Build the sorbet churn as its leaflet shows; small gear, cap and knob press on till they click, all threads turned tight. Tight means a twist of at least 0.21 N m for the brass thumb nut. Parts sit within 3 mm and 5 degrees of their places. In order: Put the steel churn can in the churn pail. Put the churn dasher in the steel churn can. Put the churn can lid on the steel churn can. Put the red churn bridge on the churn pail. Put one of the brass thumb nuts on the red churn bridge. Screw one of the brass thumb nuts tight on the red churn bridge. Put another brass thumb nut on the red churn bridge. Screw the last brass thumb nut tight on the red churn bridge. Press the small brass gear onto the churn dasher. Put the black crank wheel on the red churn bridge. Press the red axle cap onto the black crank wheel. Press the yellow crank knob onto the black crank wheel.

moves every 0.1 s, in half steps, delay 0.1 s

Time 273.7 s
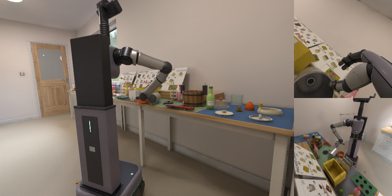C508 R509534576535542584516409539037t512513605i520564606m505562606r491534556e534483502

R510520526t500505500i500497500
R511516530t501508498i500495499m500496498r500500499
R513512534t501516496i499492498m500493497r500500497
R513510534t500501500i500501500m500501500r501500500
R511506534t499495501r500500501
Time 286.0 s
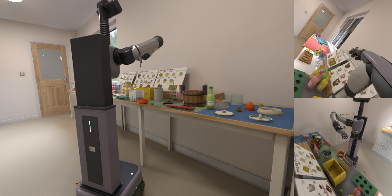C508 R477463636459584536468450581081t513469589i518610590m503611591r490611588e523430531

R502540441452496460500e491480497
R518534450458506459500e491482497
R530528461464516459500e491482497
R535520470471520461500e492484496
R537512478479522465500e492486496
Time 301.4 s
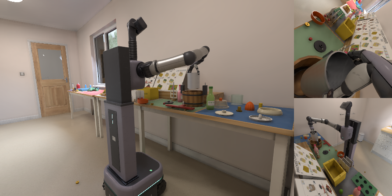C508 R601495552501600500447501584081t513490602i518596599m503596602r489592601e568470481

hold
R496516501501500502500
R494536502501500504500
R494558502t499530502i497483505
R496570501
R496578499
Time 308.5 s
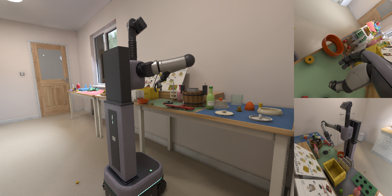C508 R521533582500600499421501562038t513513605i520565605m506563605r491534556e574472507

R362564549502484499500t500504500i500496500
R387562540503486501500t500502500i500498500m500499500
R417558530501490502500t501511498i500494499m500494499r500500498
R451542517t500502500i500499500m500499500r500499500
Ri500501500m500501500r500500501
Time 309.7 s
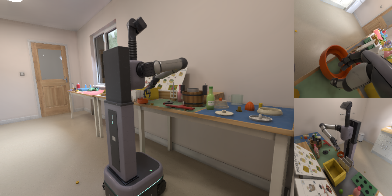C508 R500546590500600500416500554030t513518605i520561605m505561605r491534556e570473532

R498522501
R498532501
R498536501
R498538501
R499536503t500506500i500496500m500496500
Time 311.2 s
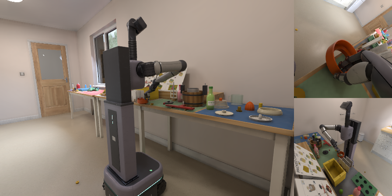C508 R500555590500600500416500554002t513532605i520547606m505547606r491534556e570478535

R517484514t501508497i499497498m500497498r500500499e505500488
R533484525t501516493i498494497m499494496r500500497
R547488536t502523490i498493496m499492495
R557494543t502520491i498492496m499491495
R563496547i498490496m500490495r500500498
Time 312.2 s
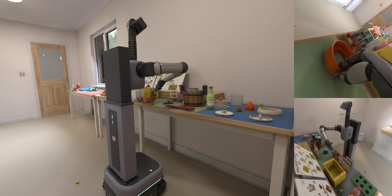C508 R518552603500600500416500554000t513535604i520545605m506546605r491534551e571482531

R562502546
R549508537t503519492r500501498
R536514529
R522514516
hold
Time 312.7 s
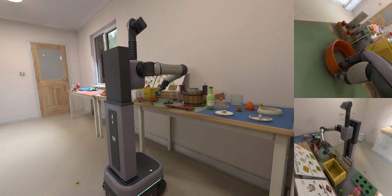C508 R528554610500600500416500554000t513535604i520545605m506546605r491535548e571486533

Rr500501499
hold
R498500501499500498500
hold
hold
Rt502515494i499493497m498492496
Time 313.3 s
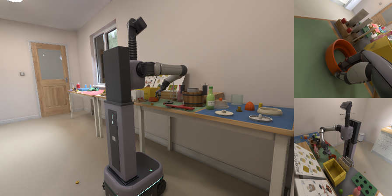C508 R529555611500600500416500554000t513534604i520545605m506546605r491536547e570487534

Rt501505498i500498499m499497499
Rt500499500i500501500m500501500
Rt500498500i500502500m501502500
Rt500498500i500503500m501504500
Rt500497500i500504500m501504500
Rt500489500i499511500m500511500r500499504
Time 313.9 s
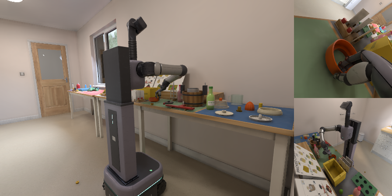C508 R529555611501600500416500554005t513531605i520548605m506549605r491536547e570487534

Rt500489500i500511500
Ri500508500m499507500r500499505
Rm499502500r500499505
hold
Rr500500503
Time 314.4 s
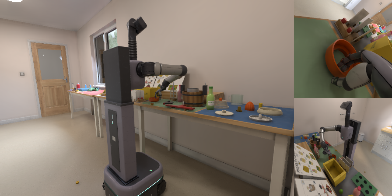C508 R529555611501600500416500554026t513520605i520559605m506559605r491534553e570487534

R497496499
R498488501r500500501
R498478501
R498460501
R500444500500502500500t500497500i500502500m500503500
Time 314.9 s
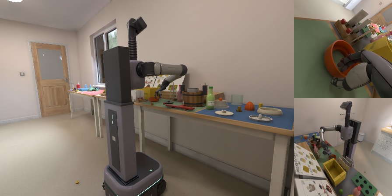C508 R529553611501600500416500554027t513520605i520559605m505559605r491534556e570486534

R509426501500508500500e507468481
R522414504500516500500i500502500m500502500
R551402509500536500500
R579392513500554500500
R602384517500568500500
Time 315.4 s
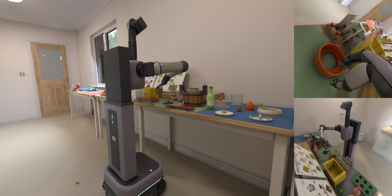C508 R534538612501600500422500563032t513517605i520561605m506562606r491534556e572480530

R612380517501576502500
R617380518501578502500e496432459
R617380518500580500500e491434465
R613382519500578500500
R608388519502574499500
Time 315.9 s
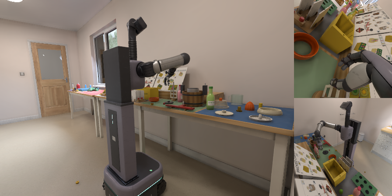C508 R555516615500600500461500592032t513517605i520561605m506562606r491534556e572466522

R588418514502560499500
R564452511502546499500
R538478507500528500500
hold
hold
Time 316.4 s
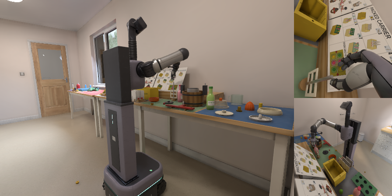C508 R570504618500600500496500600032t513517605i520561605m506562606r491534556e569458520

hold
R498500501499500498500
hold
R496502501
R496516499
R497532499
R497544499
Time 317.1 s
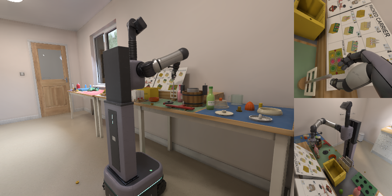C508 R570504618500600500496500600032t513517605i520561605m506562606r491534556e569457520

R498546501
R498544501
R498542501e507520502
R498530501
R498518501
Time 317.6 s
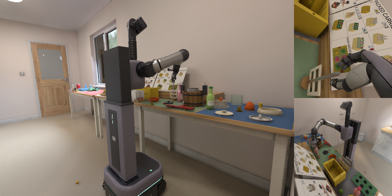C508 R570514618500600500496500600032t513517605i520561605m506562606r491534556e570461521

hold
Rt500506500i500495500m500495500
Rm500494500
Rt500506500i500495500m500494500
Rt500505500i500494500m500494500
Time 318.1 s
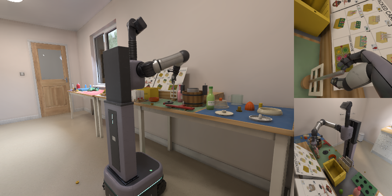C508 R570515618500600500496500600023t513522605i520557605m505557606r491534556e570461521

Rt500505500i500495500m500494500
Rt500505500i500494500m500494500
Rt500505500i500494500m500494500
Rt500505500i500494500m500494500
Rt500506500i500494500m500494500
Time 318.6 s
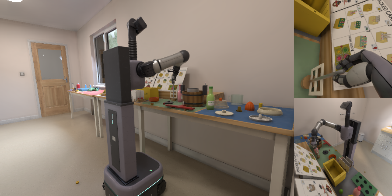C508 R570515618500600500496500600009t513528605i520550606m506549606r491534556e570461521

Rt500503499i500494499m500495499
Rt500505498i499497498m500498498
Rt501510496i498496498m499497497r500500498
Rt501514495i498496498m499496497
Rt501512496r500500497
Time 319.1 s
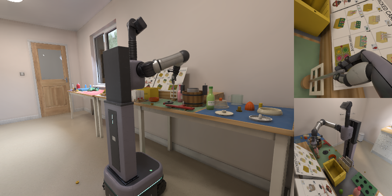C508 R570515618500600500496500600002t513531605i520546605m505545605r491534555e570461521

Ri498494497
Ri498493497r500500498
Rr500500498
hold
Rr500500498
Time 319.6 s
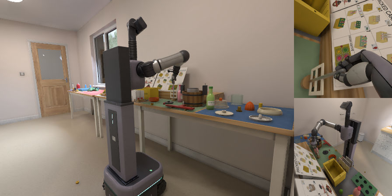C508 R570515618500600500496500600001t513532604i520547605m505545605r491534551e570461521

hold
Rr500501498
R497496499
hold
Rr500501498
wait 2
R496470501
R496442501
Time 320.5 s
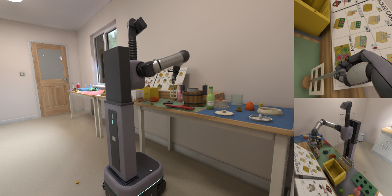C508 R570515617500600500496500600001t513532604i520547605m505545605r491536547e570461521

R496414501
R496400499
R495394497e487468498
R492394494e486468496
R478404482e486468483
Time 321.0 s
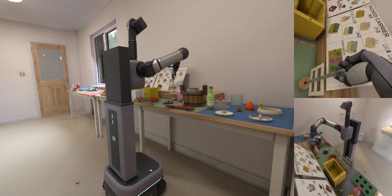C508 R570500617500600500496500600001t513532604i520547605m505544605r491536547e568455520

R458418467502500499500e489466466
R438448448e493472444
R422478432504500499500e494478428
R413504422e496486421
R410516421504500499500e495492422
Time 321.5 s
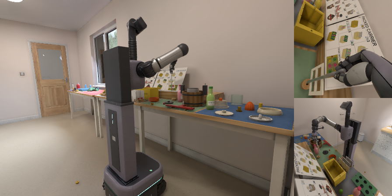C508 R563488611501600501496499600001t513532604i520547605m505544605r491536547e567451513

R419518429e496496432
R432516442e494498447
R455510462
R473506479500500500500
hold
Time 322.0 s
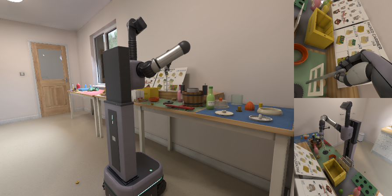C508 R549491598501600503496497600001t513532604i520547605m505544605r491536547e566450500

Rt500510496m500497499
hold
hold
B499499500
B497491500
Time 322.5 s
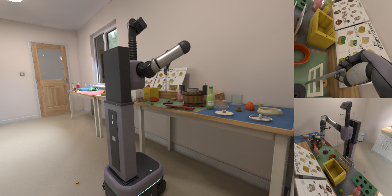C508 R548492597501600503496497600001t512532604i520547605m505545605r491536547e566450500

B492478500
B486462499
R503496491 B482452499
B481447499
B482450500
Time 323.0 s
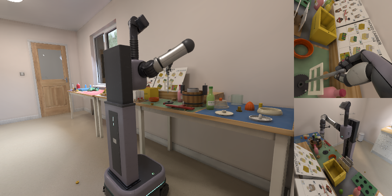C508 R553492584502600503497497600001t512532604i520547605m505545605r491536547e571450486

B485459500
B491474500
hold
hold
hold
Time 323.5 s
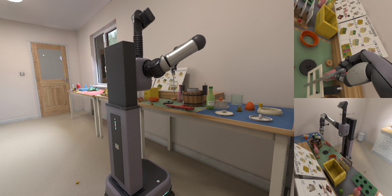C508 R561491566501600504497496600001t512532604i520547605m505545605r491536547e578449470

hold
hold
hold
hold
hold
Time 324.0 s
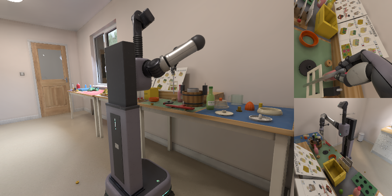C508 R560491567501600503497497600001t512532604i520547605m505545605r491536547e578450470

hold
hold
R500468500
R504440499
R519414494
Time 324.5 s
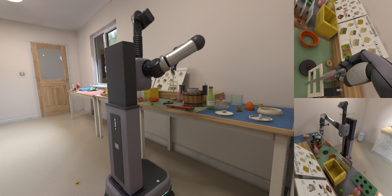C508 R560491567501600503497497600001t512532604i520547605m505545605r491536547e578449470

R538406486
R566416475
R589428468
R605444461e510522478
R613450459500498500500
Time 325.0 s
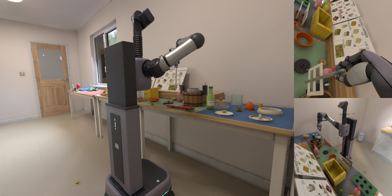C508 R569476564502600504497497600001t512532604i520547605m505545605r491536547e576448467

R617456457
R617460457t502509497i499492497m500495498
R611476459
R599496463
R571534474
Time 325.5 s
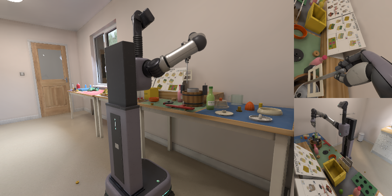C508 R591468556501600504496496600001t512532604i521546605m505545605r491536547e578451464

R540568486
R517584495e512540479
R502582499
R498558501
hold
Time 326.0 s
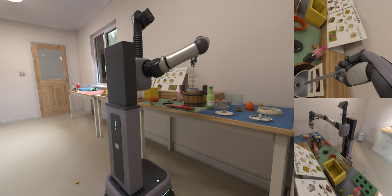C508 R600478553501600503496497600000t512532604i521545605m505544605r491536547e580457461

hold
hold
hold
hold
hold
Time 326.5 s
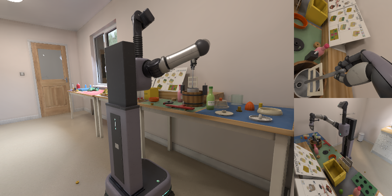C508 R600483553501600504496496600000t512532604i521545605m505544605r491536547e580459461

R498510501503508497500
R498526501506516494500
R498548501506516494500
R496564501
R496576501
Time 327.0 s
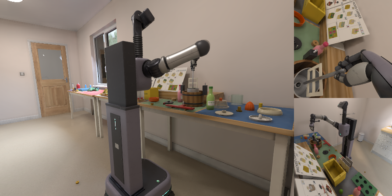C508 R600486553504600506501494600000t512532604i521545605m505544605r491536547e580460458

R496582501
R498576501
R497566499
R497554499
R496544501
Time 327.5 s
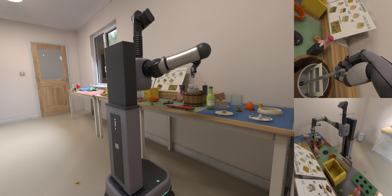C508 R600502553504600506503494600000t512532604i521545605m505544605r491536547e581465455

R496538501
R496534501
R498534501
R498532501e504516499
R498522501
